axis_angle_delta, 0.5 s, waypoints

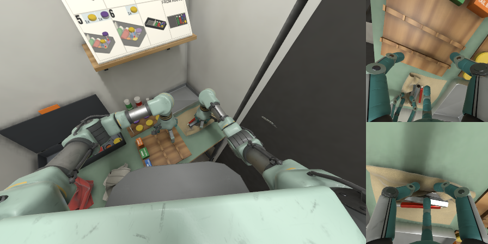R 559 -171 838, 0 0 -100, -24 97 0, 35, tips 0 -26 147, 21 13 145, -22 13 146. L 471 42 904, 0 0 -100, 20 98 0, 104, tips 0 60 147, 52 -30 147, -52 -30 147. Base. Head -5 55. Camera 98 -6 1532, 57 -5 -82, -9 -100 0

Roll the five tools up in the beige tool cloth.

right position: -0.1 -0.1 -0.4; rotation: -0.85 -0.02 -0.52 0.2; gripper: 3.9; thumb: 0.0 -0.1 0.0; index: 0.7 0.2 0.3; middle: 0.0 0.0 0.0
left position: 0.1 -0.2 0.0; gripper: 10.5; thumb: 0.0 0.0 0.0; index: 0.0 0.0 0.0; middle: 0.0 0.0 0.0
base: 0.0 0.0 0.0
